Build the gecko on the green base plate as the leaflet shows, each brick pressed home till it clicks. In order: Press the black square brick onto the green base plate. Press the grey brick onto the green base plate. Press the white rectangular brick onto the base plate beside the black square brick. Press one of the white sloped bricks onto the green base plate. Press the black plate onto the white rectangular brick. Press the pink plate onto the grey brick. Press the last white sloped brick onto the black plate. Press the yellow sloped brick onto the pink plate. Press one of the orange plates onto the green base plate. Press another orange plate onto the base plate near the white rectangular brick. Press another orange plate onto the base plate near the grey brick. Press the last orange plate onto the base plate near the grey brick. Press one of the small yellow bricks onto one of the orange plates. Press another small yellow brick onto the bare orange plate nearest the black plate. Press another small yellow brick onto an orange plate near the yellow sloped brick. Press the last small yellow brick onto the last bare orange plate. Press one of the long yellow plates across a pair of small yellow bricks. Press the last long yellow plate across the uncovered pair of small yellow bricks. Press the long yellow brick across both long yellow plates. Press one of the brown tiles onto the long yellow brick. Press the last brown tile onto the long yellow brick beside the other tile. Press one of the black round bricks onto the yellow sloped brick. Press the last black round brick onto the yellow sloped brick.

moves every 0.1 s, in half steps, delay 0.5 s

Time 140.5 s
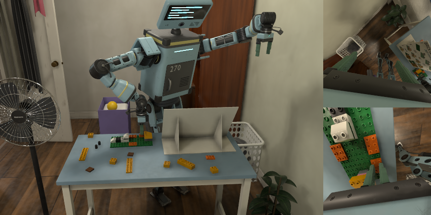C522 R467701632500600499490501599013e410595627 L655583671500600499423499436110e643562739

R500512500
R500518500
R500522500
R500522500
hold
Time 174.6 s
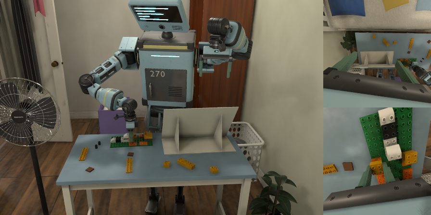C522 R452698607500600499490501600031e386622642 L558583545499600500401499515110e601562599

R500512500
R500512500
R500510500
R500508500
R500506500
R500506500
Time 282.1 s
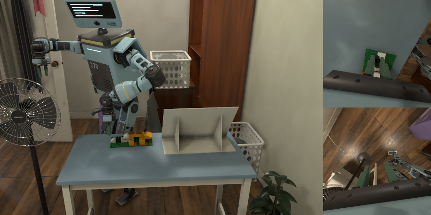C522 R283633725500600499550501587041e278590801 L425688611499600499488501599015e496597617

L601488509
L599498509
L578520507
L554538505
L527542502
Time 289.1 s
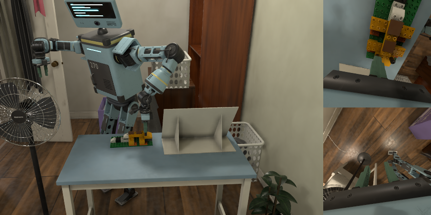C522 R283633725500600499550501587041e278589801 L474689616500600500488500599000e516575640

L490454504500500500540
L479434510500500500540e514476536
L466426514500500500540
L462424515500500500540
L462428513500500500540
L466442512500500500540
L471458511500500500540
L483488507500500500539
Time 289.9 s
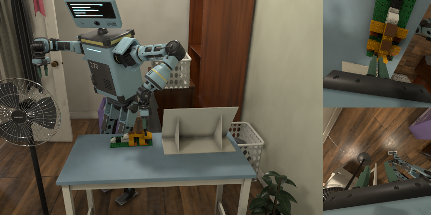C522 R283632725500600499550501587041e278589801 L472681617500600500488500599013e518572645

L492510501
L498514498e501512492
L500506500
hold
hold
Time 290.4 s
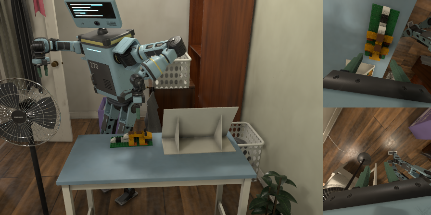C522 R283632725500600499550501587041e278589801 L462663620500600499488501599092e519567650

hold
hold
hold
hold
hold
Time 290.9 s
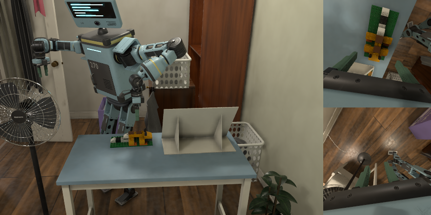C522 R283632725500600499550501587041e278589801 L461665621500600499488501599110e520569649

hold
hold
hold
hold
hold
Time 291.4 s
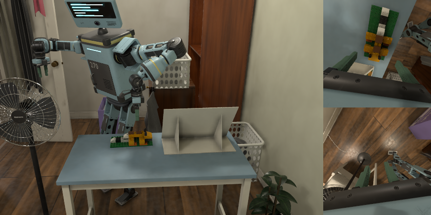C522 R283632725500600499550501587041e278589801 L461665621500600499488501599110e520569649

hold
hold
hold
hold
hold
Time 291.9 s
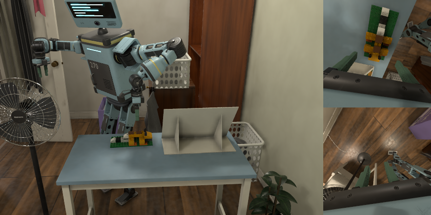C522 R283632725500600499550501587041e278589801 L461665621500600499488501599110e520569649

done
